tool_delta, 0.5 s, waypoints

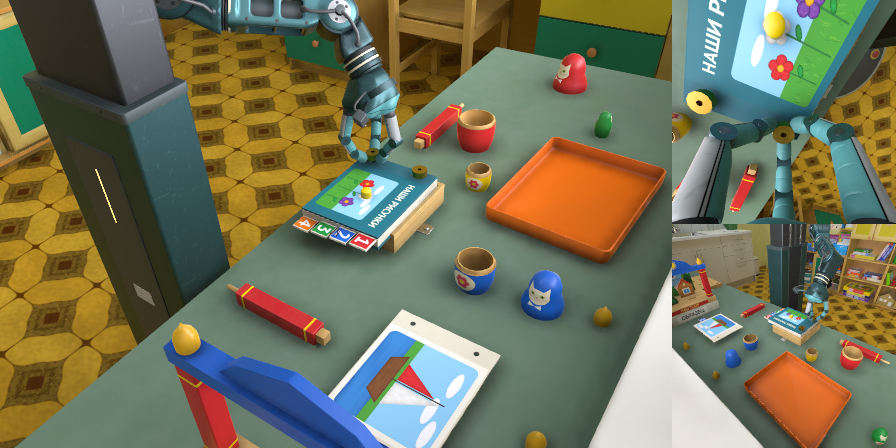R 22 594 935, -1 100 0, -73 -1 68, 20, tips 0 -18 151, 15 9 151, -16 9 151. Base. Camera 670, -5 63 78, 100 7 0

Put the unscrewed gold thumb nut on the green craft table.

R500500493501500444485t500513494i482489489m518489489 B500500500
